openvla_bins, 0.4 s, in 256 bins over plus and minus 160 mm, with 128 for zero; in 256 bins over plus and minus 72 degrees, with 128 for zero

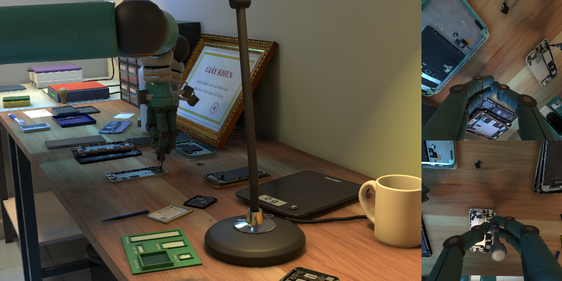R -110 15 1279, 2 97 25, 52 20 -83, 4, tips 0 -10 145, 12 10 146, -12 12 145. L -129 6 1426, -17 98 1, -34 -5 -94, 0, tips 0 6 145, 12 -4 146, -12 -3 146. Base. Camera 391, -2 -97 -25

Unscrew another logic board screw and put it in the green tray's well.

128 130 129 128 128 128 0 128 129 127 128 127 127 128 128 128 128 128 128 128 128 128 0 128 128 128 128 128 128 128 128 128 128 128 128
